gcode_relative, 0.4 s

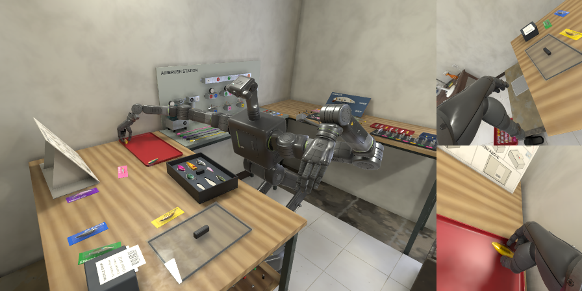R 562 -701 26, 0 0 -100, 97 -26 0, 15, tips 15 25 124, 15 67 126, 6 44 74, -10 40 66, -22 39 59. L 351 489 218, 0 0 -100, -98 -17 0, 96, tips 15 12 123, 21 -106 124, 4 -106 125, -13 -107 122, -28 -104 102. Base. Camera 983 813 625, -57 -71 -41, -78 63 0

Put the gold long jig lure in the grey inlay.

T1 G91 G1 X0.5 Y-0.1 Z-4.5 A0.0 B0.0 C0.0 S0.0
T1 M100 (thumb) 0.7 4.0 0.1
T1 M100 (index) 1.0 -6.3 -1.6
